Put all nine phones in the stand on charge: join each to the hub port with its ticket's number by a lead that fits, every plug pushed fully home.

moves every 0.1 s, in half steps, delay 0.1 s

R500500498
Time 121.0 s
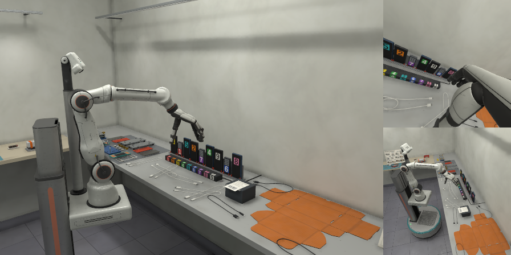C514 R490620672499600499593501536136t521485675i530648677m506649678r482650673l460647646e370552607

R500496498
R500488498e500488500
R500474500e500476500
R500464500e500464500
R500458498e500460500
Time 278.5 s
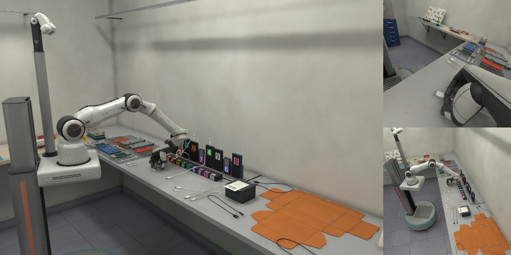C514 R439689730481595474419500559000t524556655i526575657m509562599r486558588l470557580e414567682

Rm500500496r499501497l500501497
Rm500501497r499501497
R500494498
R500480498
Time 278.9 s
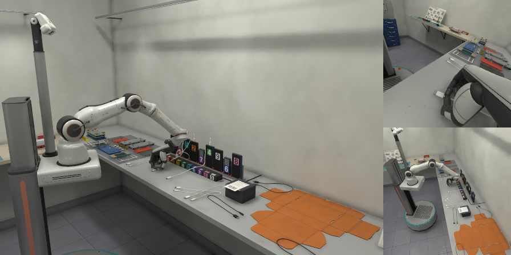C514 R439689730481595474419500559000t524556655i526575657m510562594r486559584l469558576e414567682

R500462498502500500500m500501499r500501499l501500499
R502440498508504499500
R508426497516508498500
R514422498530514495500
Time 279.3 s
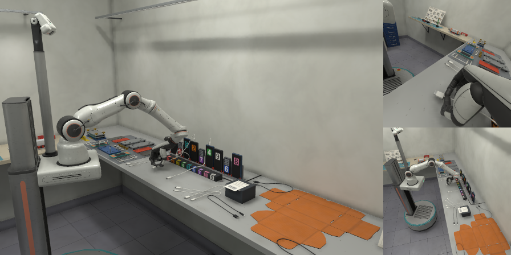C514 R439681730482595476420499560000t524556655i526574657m510563593r486559582l469558575e412560681

R518426499539518490500l500500501
R524432500542520485500m499499501r500500501
R529442504541520479500m499499502r500500502l501499501
R537452506538518474500l501499501
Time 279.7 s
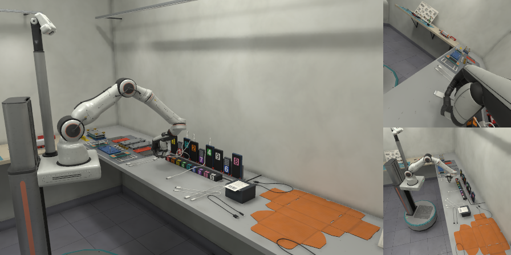C514 R443666732488599504427489568000t524556655i526574657m509563593r486560583l469558575e408542670

R542460510535516468500m500500501
R549470515533512464500m500500499r500500499
R556480520528510461500l500500499
R564488522523508456500
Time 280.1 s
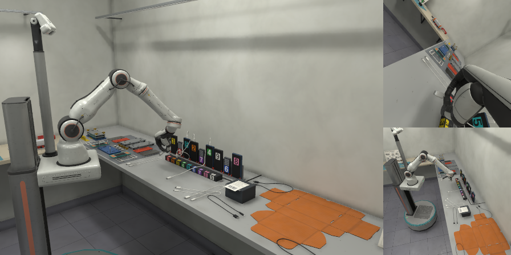C514 R454657736513594531433486573000t524556655i526574657m509562594r486559584l469557576e403531661

R565492524519506452500m500500501r500500501l501500501
R567494528515504451500m500500502
R567498528508502450500t501505497
R570502523504500451500t501506497i501495497
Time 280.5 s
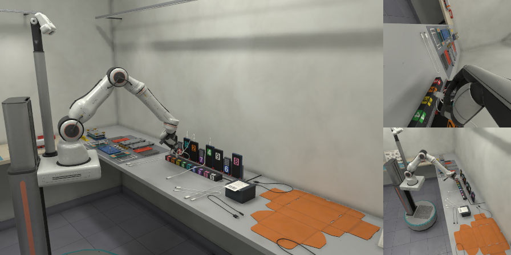C514 R471655742545579542434498575000t524556655i526574657m509562594r486559584l470557577e401529660

R575508512501498453500i501494497
R577526488500498464500t501507497m500501499r499500499l500500499
R574542466500498476500t501507496i501493496m500501498r499501498
R561548460500500488500t501508496l500501498
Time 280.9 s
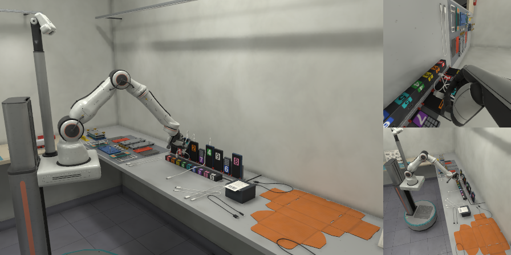C514 R488657745567561543436518574000t524556655i526574657m509562595r486559584l470557577e405533662

R543544467i502492495m500500498r500501498
R525532482500500498500t502509495i502491495m500500498r500501498l501501498
R515518492m500501497r500501497
R508508497i501492495l500501498
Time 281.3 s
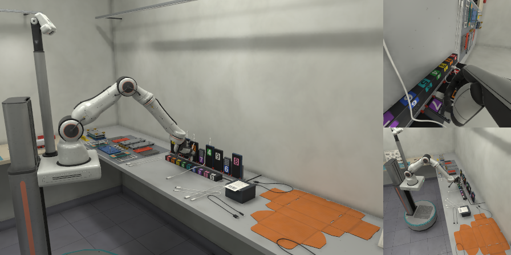C514 R499666738570557544436521574000t524556655i527574657m509563592r486560582l469559574e412542661

R502504498t501506497i501494497m500501498
Rt501505498i501496498m500500499
hold
Rm500499501
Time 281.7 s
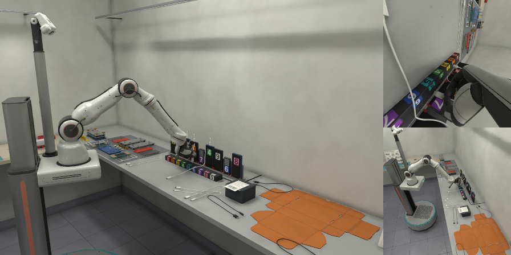C514 R500668738570557543436522574000t524556655i527574657m509564589r486561580l469560573e413543661

hold
R500498498
hold
hold
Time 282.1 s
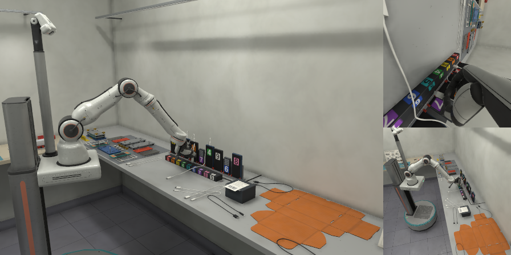C514 R500668738570557543436522574000t524556655i527574657m509563590r486561580l469560572e413543661

R498498498
R496502503
R493504507
R495506507
R499506504
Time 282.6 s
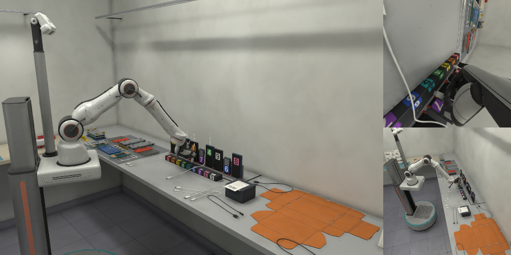C514 R500669739570557543436522574000t524556655i527574657m509563590r486561580l469560572e414544662

R503506504
R503504504
R500502502
R498500502
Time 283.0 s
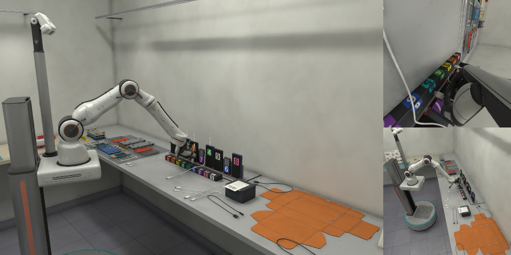C514 R500670740570557543437522574000t524556655i527574657m509563590r486561580l469560572e414545662

R500500502
R498500500502498498500
R493502495511496490500
R490502487520494483500
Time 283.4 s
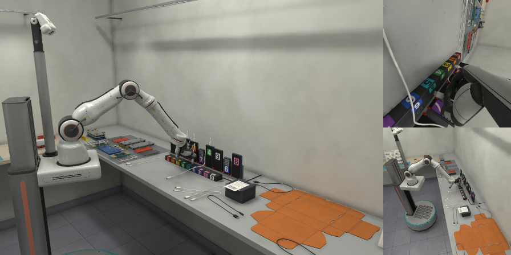C514 R500670741570555545436522574000t524556655i527574657m509563590r486561580l469560572e415546663

R491504483523494478500t501506497i501494497
R489506483525492478500m500501499
R489508483525492478500t501508496i501492496
R491508481525494480500i501492495
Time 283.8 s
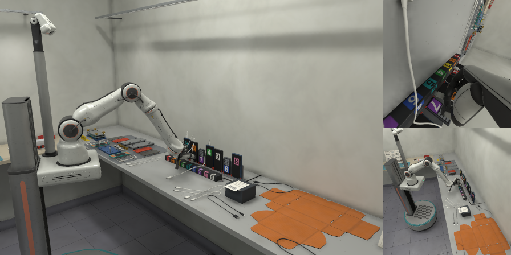C514 R498670739575535556435519574000t524556655i527574658m509564590r486561580l469560572e418549660

R498506484523498494500t502509495i502491494
R504504485522500509500t502510495i502490494
R506504487521498517500r500501499
R504506487519498517500
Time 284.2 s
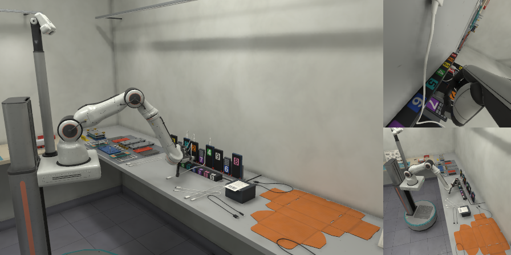C514 R498669737574525562435507575000t524557655i527575658m509564589r486561580l469560572e422556657

R503504491512500510500
hold
hold
R498510498500504500500
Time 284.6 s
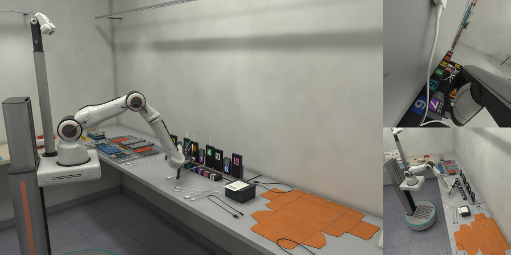C514 R499670736573525564434497575000t523557655i526575658m509564589r486561579l469560572e424560655

R498516500498508500500
R496520499496508501500
R497526496498506500500
R498524498500504500500
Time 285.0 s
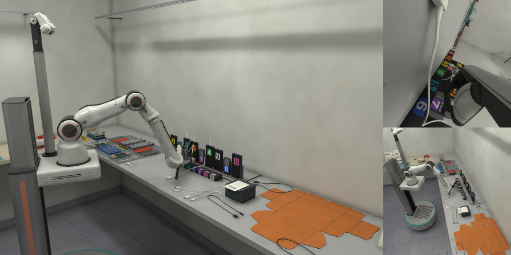C514 R499671736575525561438499578000t523557654i526575658m509564589r486561579l469560572e424560657

R497524496
R498524498
hold
R496518499
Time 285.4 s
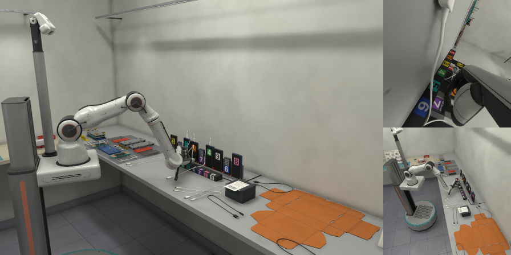C514 R499672736576524560438498579000t523557654i526575658m509564589r486561579l469560572e424561657

R496510499
R496502499
R496496499
hold
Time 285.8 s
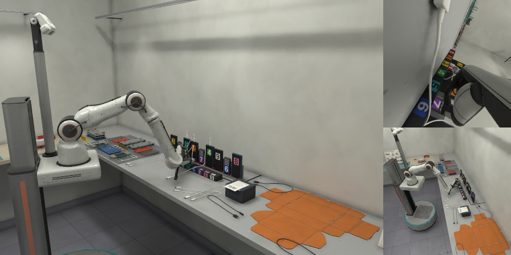C514 R499672736576526560439498579000t524557654i526575658m509564589r486561579l469560572e424560657

R498496498
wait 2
Rt502507496i502491494m500499501r500500501l501499501
Rt501501498i501498496m500501505r500499502l500500503
Rt500494500i499507498m500496510r500498507l502496507
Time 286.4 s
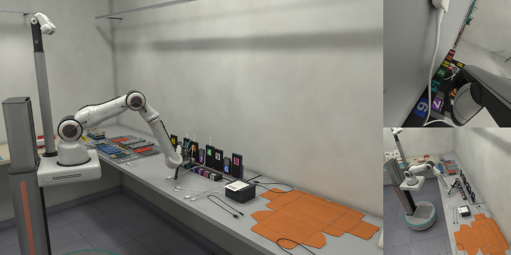C514 R499671736576525560439498579000t524557654i526575658m509564589r486561580l469559573e424560657

Rt500492500i499509499m500498513r500497508l501498506
Ri499509501
Ri499504501m499502505l500500502
Rm499501503r500500503l500500502
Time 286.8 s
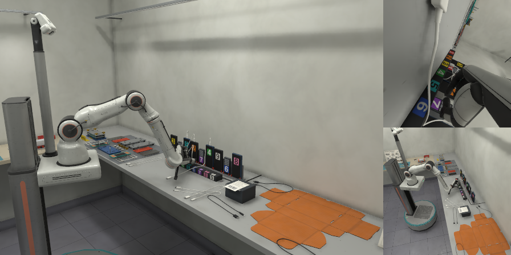C514 R499671736576525560439499579002t524550654i526584656m509561603r486558588l469557579e424560657

Rm500500502l500500502
R498498498r500500503l500500502
R495496497r500500503l501500502
R493492495
